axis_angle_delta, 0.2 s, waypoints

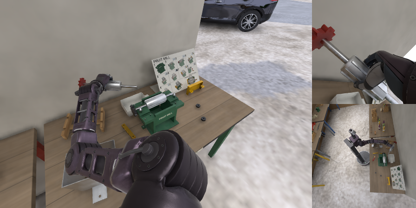R 495 -598 259, 13 -56 -82, 18 -80 57, 44, tips 12 7 104, 18 64 105, 4 64 105, -10 67 102, -23 64 92. Base. Head -76 44. Camera 72 -85 684, 18 -70 -69, -97 -25 0

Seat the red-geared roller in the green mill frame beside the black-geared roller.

position: 0.0 0.1 0.2; rotation: -0.48 0.81 0.35 0.1; gripper: 2.9; thumb: -0.1 3.2 -0.8; index: -0.1 -1.3 -0.3; middle: 0.0 -1.0 -0.2; ring: 0.0 -0.3 -0.1; little: 0.0 -0.1 0.0
base: -0.3 3.1 -6.8
